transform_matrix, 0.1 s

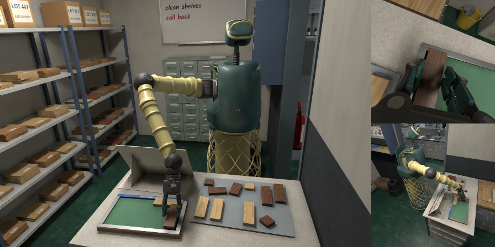R 879 -363 72, 45 -4 -89, -8 -100 0, 48. Base. Camera 1777 -173 860, -93 -10 -36, -9 99 -5
matrix: 0.889 -0.082 0.451 0.879 -0.072 -0.997 -0.039 -0.363 0.453 0.002 -0.892 0.072; gripper: 0.048
base: 0.000 0.000 0.000

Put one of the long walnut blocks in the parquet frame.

matrix: 0.889 -0.082 0.451 0.875 -0.072 -0.997 -0.039 -0.363 0.452 0.002 -0.892 0.071; gripper: 0.039
